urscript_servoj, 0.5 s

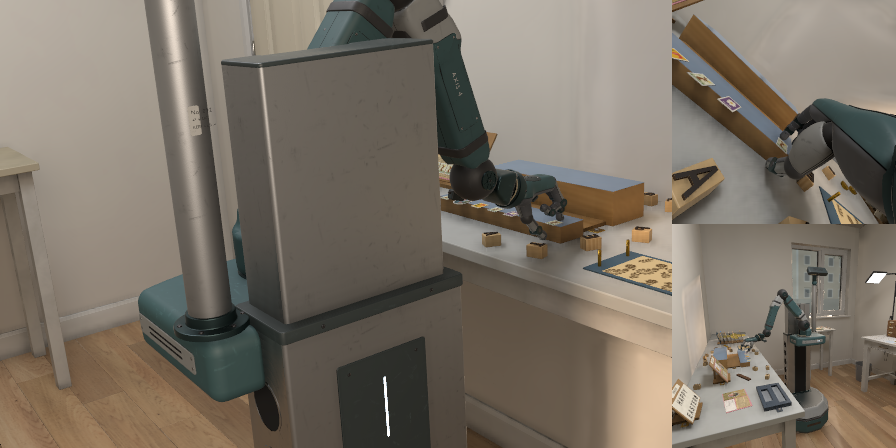R joints 89 31 130 -46 0, 89 -558 832, 1 -47 -88, 2 -88 47, 21, tips 15 22 124, 15 73 125, 6 43 74. Torso joints 527. Base. Camera -914 524 1283, 81 -51 -28, -55 -83 -8
servoj([1.5463, 0.5378, 2.2612, -0.7974, -0.0009])
rq_move(199)
set_thumb([0.015, 0.022, 0.124])
set_index([0.015, 0.073, 0.125])
set_middle([0.006, 0.043, 0.074])
set_torso([0.527])
set_base([0.000, 0.000, 0.0000])

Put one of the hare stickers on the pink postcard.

servoj([1.5465, 0.5287, 2.2823, -0.8083, -0.0010])
rq_move(201)
set_thumb([0.015, 0.023, 0.124])
set_index([0.015, 0.072, 0.125])
set_middle([0.006, 0.044, 0.075])
set_base([0.000, 0.000, 0.0001])
